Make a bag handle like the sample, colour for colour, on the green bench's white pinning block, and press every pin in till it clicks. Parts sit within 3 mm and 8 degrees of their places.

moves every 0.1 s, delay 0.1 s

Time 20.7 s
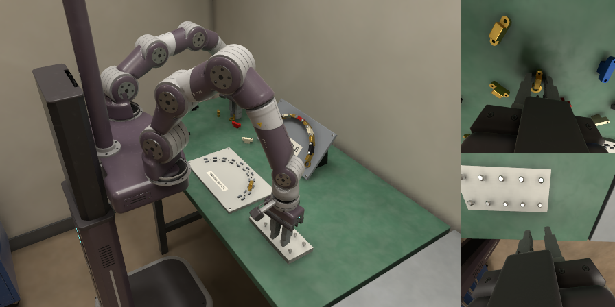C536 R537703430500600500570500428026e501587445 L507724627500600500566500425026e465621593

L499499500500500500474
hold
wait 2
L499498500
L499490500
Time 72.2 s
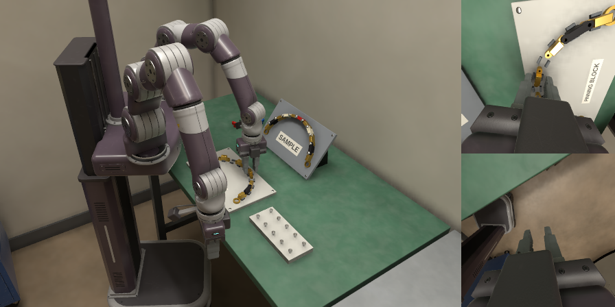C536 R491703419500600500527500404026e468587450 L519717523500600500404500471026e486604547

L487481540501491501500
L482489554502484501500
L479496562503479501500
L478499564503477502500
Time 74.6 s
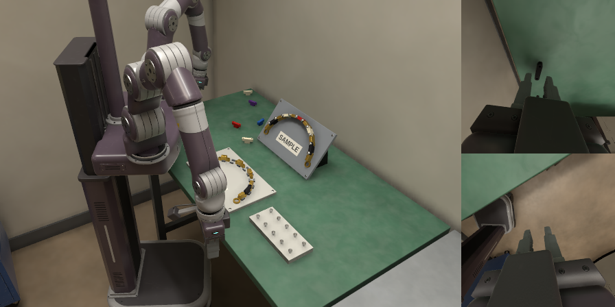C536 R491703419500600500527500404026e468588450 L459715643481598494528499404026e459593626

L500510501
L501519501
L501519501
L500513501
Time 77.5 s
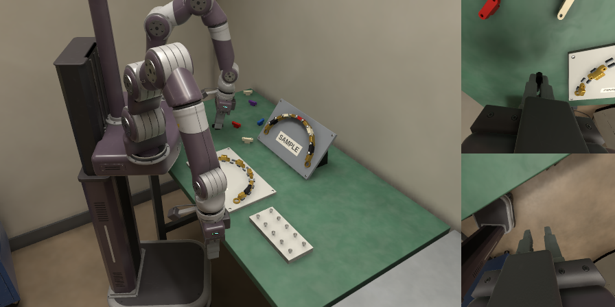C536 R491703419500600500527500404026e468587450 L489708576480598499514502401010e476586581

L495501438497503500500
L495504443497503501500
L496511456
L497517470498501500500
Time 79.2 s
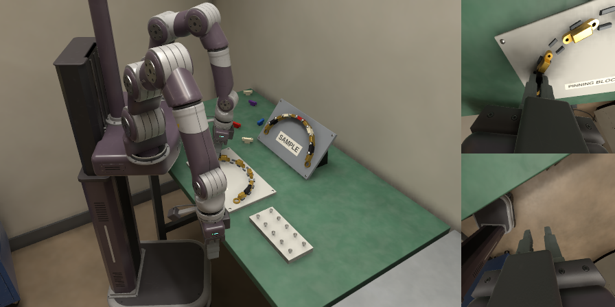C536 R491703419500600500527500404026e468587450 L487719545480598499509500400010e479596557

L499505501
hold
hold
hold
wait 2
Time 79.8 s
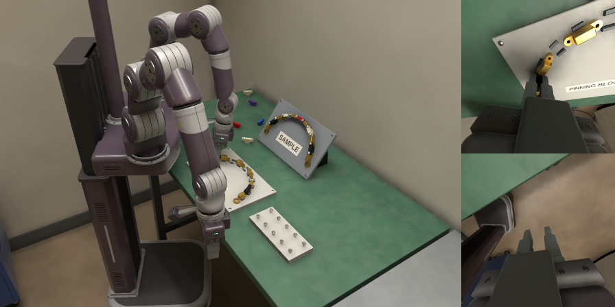C536 R491703419500600500527500404026e468587450 L487720545481598499509500400010e480597557

hold
hold
L499500501500500500516
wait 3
L500495501
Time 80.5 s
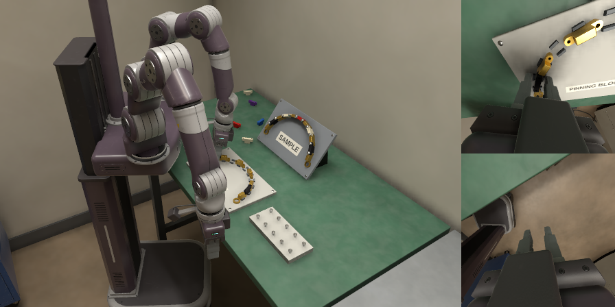C536 R491703419500600500527500404026e468587450 L487720545480598499508500400026e480597557

L500487502
L504480508500501499500
L513479517500503497500
L525483529500506496500
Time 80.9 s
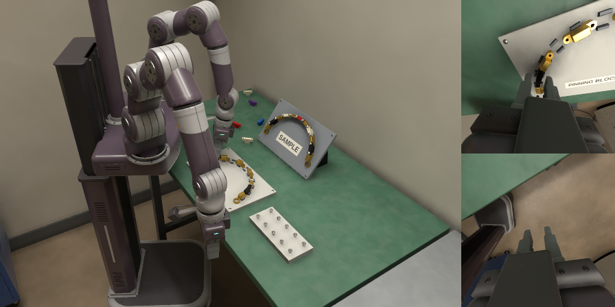C536 R491703419500600500527500404026e468587450 L488715546481598499508500400026e478593559

L536491540500508494500
L543497545501510492500
L544499547501510491500
L539502543501509492500
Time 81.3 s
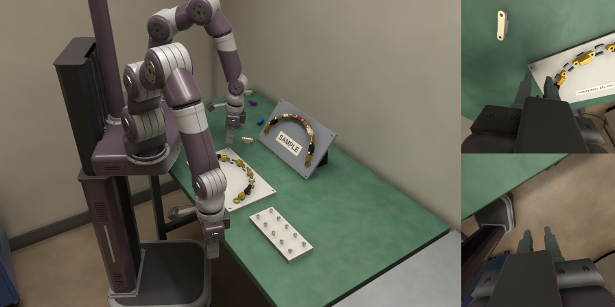C536 R491703419500600500527500404026e468587450 L503711562489599499497499400026e480590570

L531507536501508493500
L522510525500506495500
L512511514500503497500
L505509506501501498500
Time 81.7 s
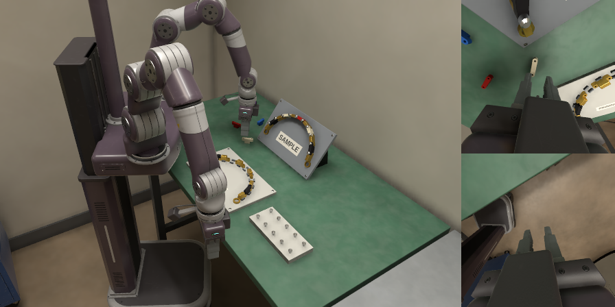C536 R491703419500600500527500404026e468588450 L517713577498600499485499401026e486594580

hold
hold
hold
hold
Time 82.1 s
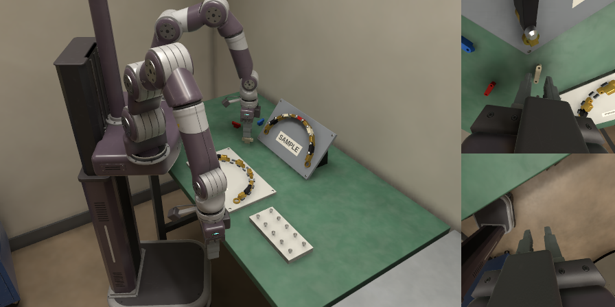C536 R491703419500600500527500404026e468587450 L518716578500600500484500401026e487595580

L500510502
L500519502
L500518502
L499513501
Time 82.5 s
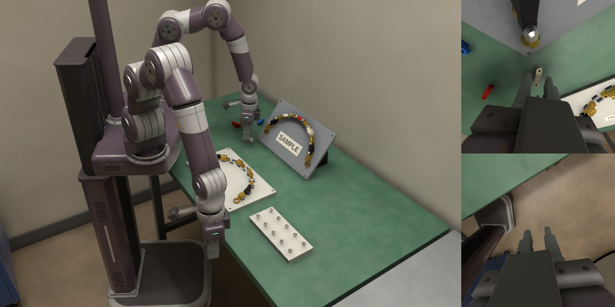C536 R491703419500600500527500404026e468587450 L518721578500600500484500401026e491600580

L499506501
L499501501
hold
hold
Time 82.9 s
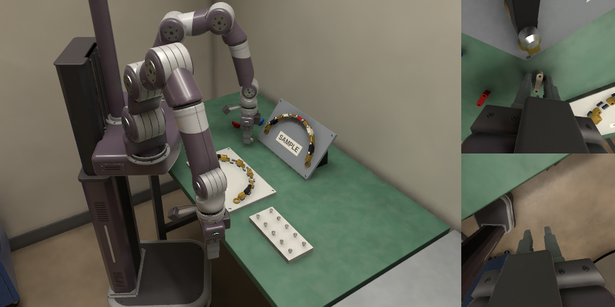C536 R491703419500600500527500404026e468587450 L518724578500600500484500401026e492601580

L499499501500500500474
hold
hold
hold
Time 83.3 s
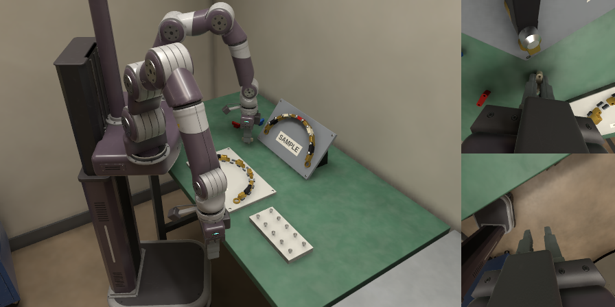C536 R491703419500600500527500404026e468588450 L518724579500600500484500401010e492601580

L499498501
L499490501
L498480499500501500500
L494470490500504500500
L490465478500507500500
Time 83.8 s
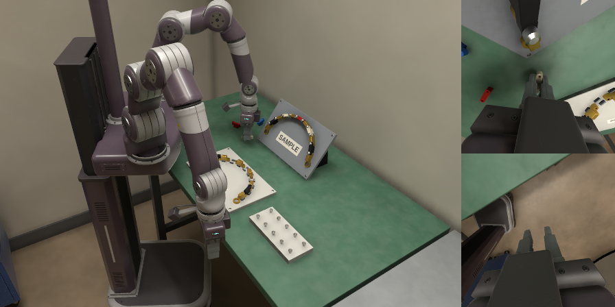C536 R491703419500600500527500404026e468587450 L518718578500600500483500401010e487595579

L483473462500510500500
L477487449499512501500
L476497443499513501500
L477502445499512501500
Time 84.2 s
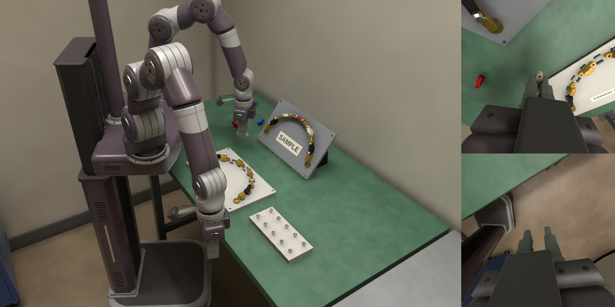C536 R491703419500600500527500404026e468587450 L512709563501600501470501405010e480589571

L481511457498510501500
L486518471498506501500
L492518486499503500500
L497514496499501500500
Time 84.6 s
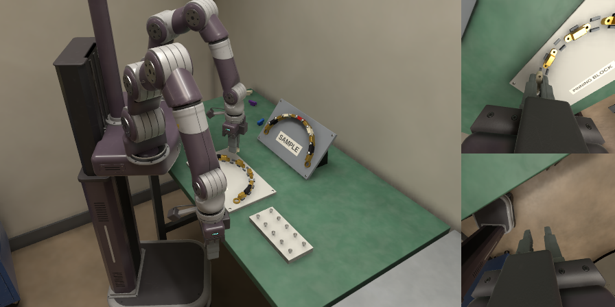C536 R491703419500600500527500404026e468587450 L504714543500600501456501410010e478594557

L499508500
L499503501
hold
hold
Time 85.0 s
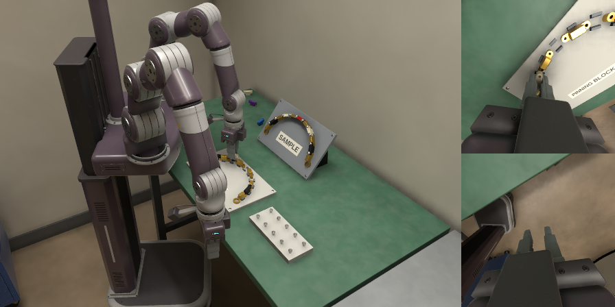C536 R491703419500600500527500404026e468587450 L504717542500600500456500410010e480595557

hold
L499501499
L499502498
L499503499
L499504500
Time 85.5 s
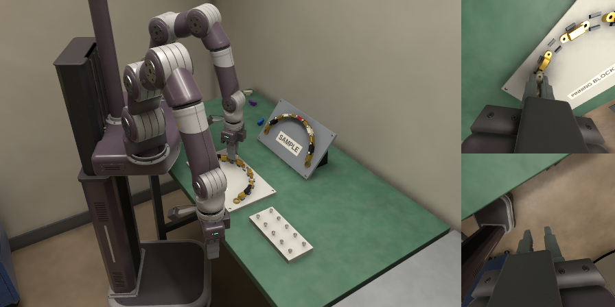C536 R491703419500600500527500404026e468587450 L504718542500600500456500410010e480596556

L499505501
L499505501
L500505501
L499504501
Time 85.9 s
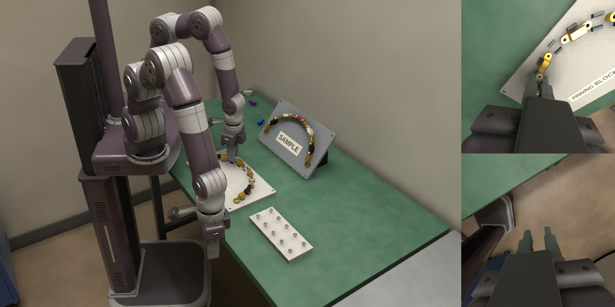C536 R491703419500600500527500404026e468587450 L504720542500600500456500410010e481598555

hold
L499499501
hold
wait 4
L499500501500500500516
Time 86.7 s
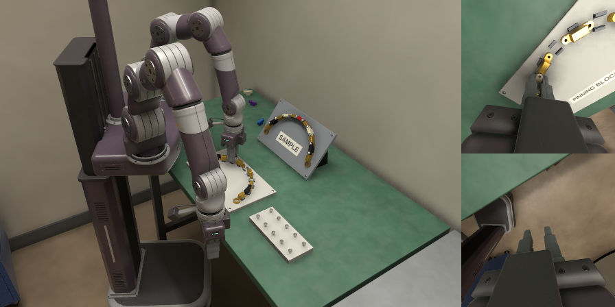C536 R491703419500600500527500404026e468587450 L504721542500600500456500410010e481598555

hold
hold
hold
L499495501
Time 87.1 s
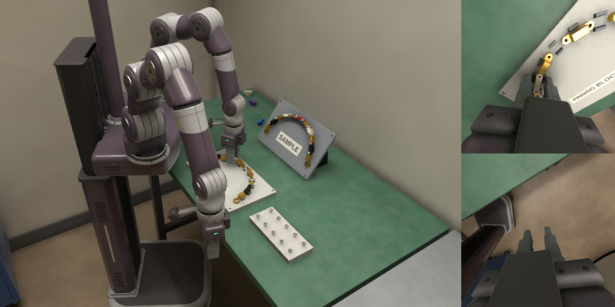C536 R491703419500600500527500404026e468587450 L504721542500600500456500410026e482598555

L499486501
L500479508
L501478525500502500500
L502482543500504500500
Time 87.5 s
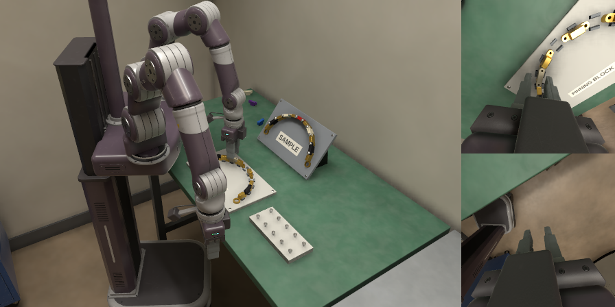C536 R491703418500600500527500404026e468587450 L504713546500600500455500411026e478592560

L503490558500504500500
L503496567500505500500
L503499569501506500500
L503500569502505500500
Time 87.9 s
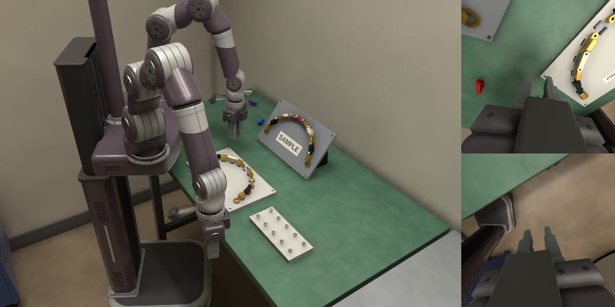C536 R491703419500600500527500404026e468587450 L506711573500600499448499414026e479589578

L504500569502505500500
L503502566501505500500
L502505557501504500500
L502509544502503500500
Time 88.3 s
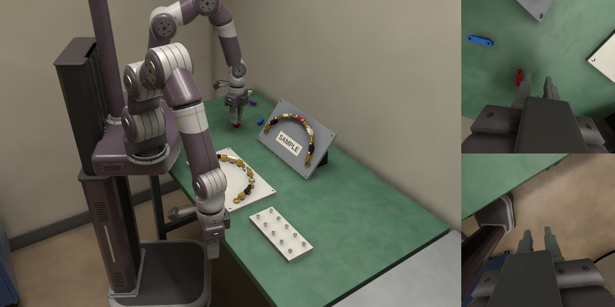C536 R491703419500600500527500404026e468588450 L507712600500600498442498418026e480590595

L501511527502502500500
L500510513
hold
L499501501
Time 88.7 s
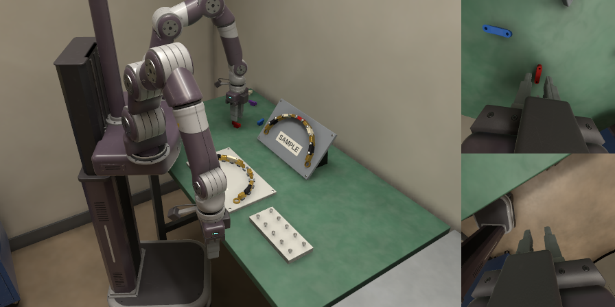C536 R491703419500600500527500404026e468588450 L508716608500600499441499419026e482593600

hold
hold
L499510501
L498520500
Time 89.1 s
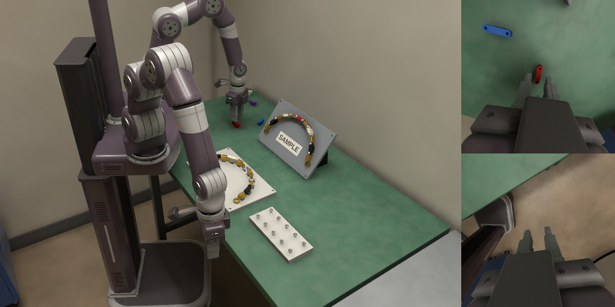C536 R491703419500600500527500404026e468588450 L508716608500600500441500419026e482594599

L499519500
L499513500
L499507501
hold
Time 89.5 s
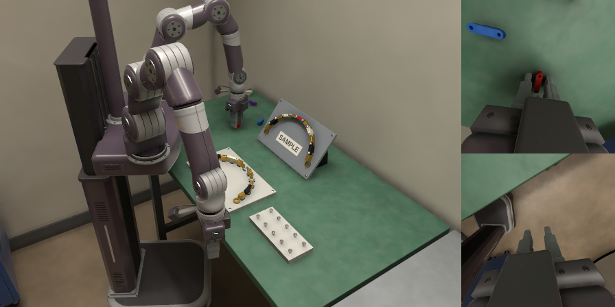C536 R491703419500600500527500404026e468587450 L507724608500600500441500419026e487599601

hold
hold
L499499500500500500474
hold
hold
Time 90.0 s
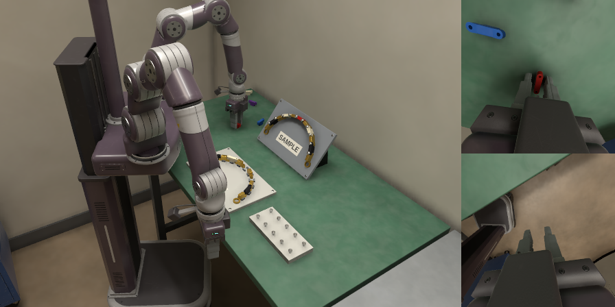C536 R491703419500600500527500404026e468588450 L507724608500600500441500419013e487600601

hold
L499495501
L499486501
L500476495500501500500
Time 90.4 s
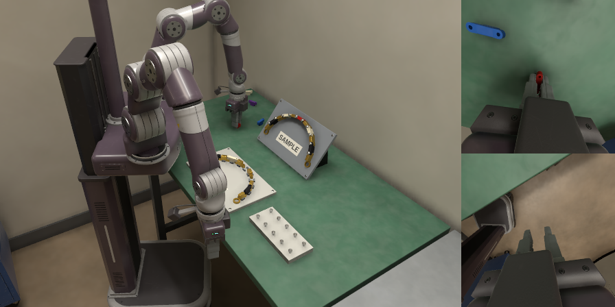C536 R491703419500600500527500404026e468588450 L507723608500600500441500419010e487599601

L500466485500503500500
L501468470500505500500
L503479454500507501500
L505490443499509501500
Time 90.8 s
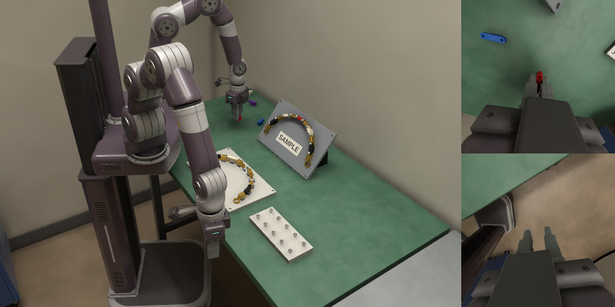C536 R491703419500600500527500404026e468587450 L508711601501600501438501422010e480590594

L507496439498509500500
L506499438498509500500
L505500438499509500500
L505499437499508500500
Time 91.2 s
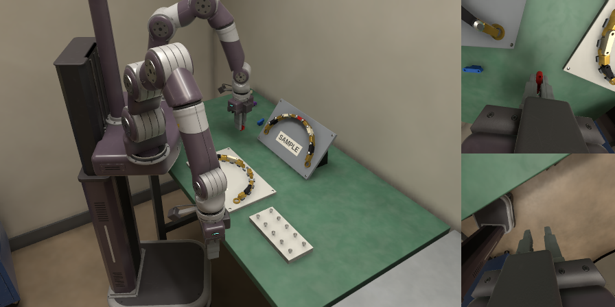C536 R491703419500600500527500404026e468587450 L511708572500600501427501432010e480589574

L505499437498508500500
L505501439498509500500
L505503441498509500500
L504508450498507500500
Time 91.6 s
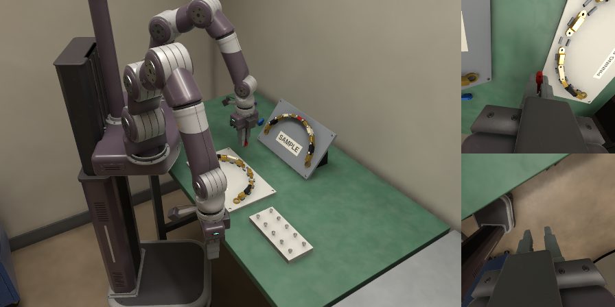C536 R491703419500600500527500404026e468587450 L514709548500600502420501440010e481592563

L502515464498504500500
L501518479
L500516492
L500510498
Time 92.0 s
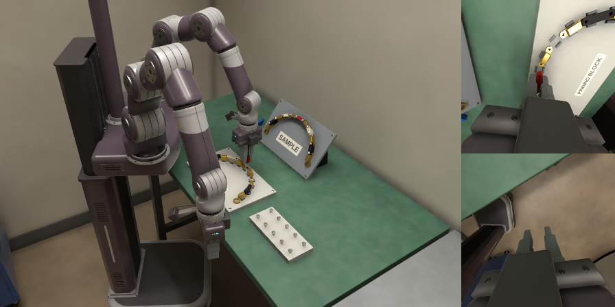C536 R491703419500600500527500404026e468587450 L516715531499600500416500446010e484600552

L499504500
hold
hold
hold
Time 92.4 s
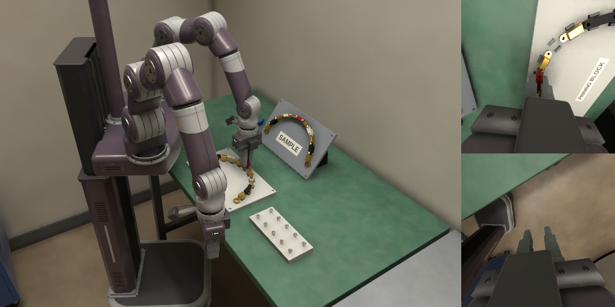C536 R491703419500600500527500404026e468587450 L516717531500600500416500446010e484600551

L499500501
L500502501
L500503500
L499504500
L499505501
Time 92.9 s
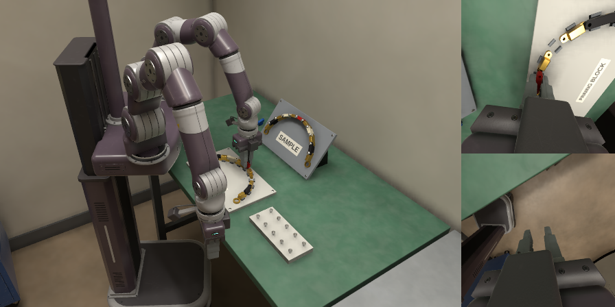C536 R491703419500600500527500404026e468587450 L516718531500600500416500446010e485601551

L499505501
L499505501
L499504501
L499502501
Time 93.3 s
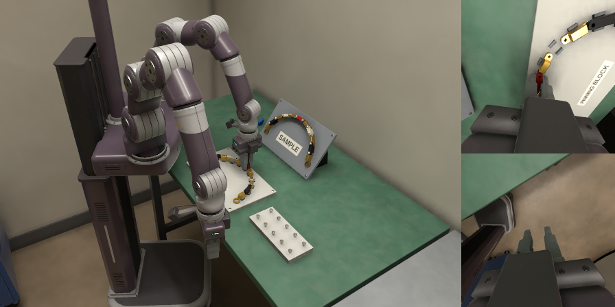C536 R491703419500600500527500404026e468587450 L516721531500600500416500446010e486603550

hold
hold
L499500501500501500516
hold
hold
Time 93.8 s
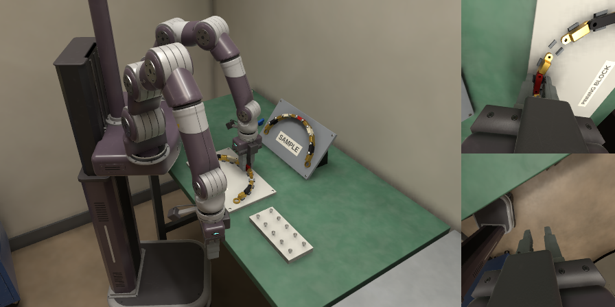C536 R491703419500600500527500404026e468587450 L516721531500600500415500447026e486604550

hold
L499497501
L499489501
L499480506500499500500
L500476521500497500500
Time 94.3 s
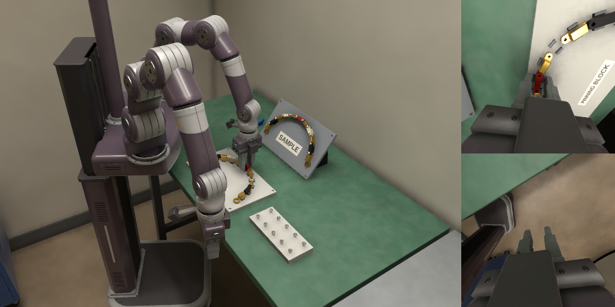C536 R491703419500600500527500404026e468587450 L516720531500600500415500447026e485602551

L501478537500495500500
L501487553500491500500
L502495564501487500500
L502499568501486500500
